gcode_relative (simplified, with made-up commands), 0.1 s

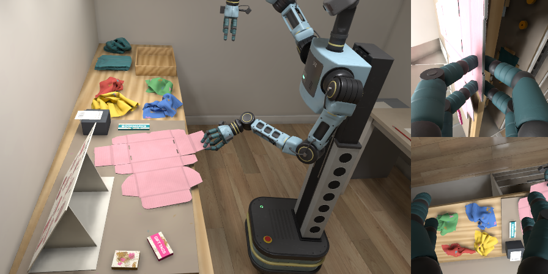R 459 -287 1240, 0 0 -100, 0 100 0, 112, tips 19 -66 131, 19 66 131, -19 66 131, -19 -66 131. L 535 84 843, 84 27 -47, -45 -14 -88, 0, tips 19 6 131, 19 -8 131, -19 -8 131, -19 6 130. Base. Camera 590 1228 1669, -4 -82 -57, -100 -1 8

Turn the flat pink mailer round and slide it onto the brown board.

T2 G91 G1 X-15.0 Y11.6 Z-0.4 A0.1 B0.0 C-2.4 S0.0
